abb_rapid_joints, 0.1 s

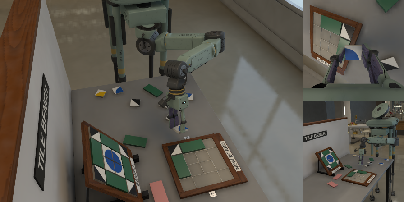R joints -53 102 78 110 91 85 16, 761 -37 89, 35 -3 -94, -90 -27 -33, 47. Torso joints 615. Base. Camera 1384 -358 885, -69 23 -69, 31 95 0
MoveAbsJ [-53.1,102.4,78.1,110.1,90.9,84.6,15.5], vmax, fine, tool0;
g_MoveTo 47.2;
Set_torso [614.7];
Set_base [0.0,0.0,0.0];

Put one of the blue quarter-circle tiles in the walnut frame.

MoveAbsJ [-45.8,102.8,80.8,95.7,86.6,88.4,29.2], vmax, fine, tool0;
g_MoveTo 41.0;
Set_base [-0.1,-0.1,0.0];
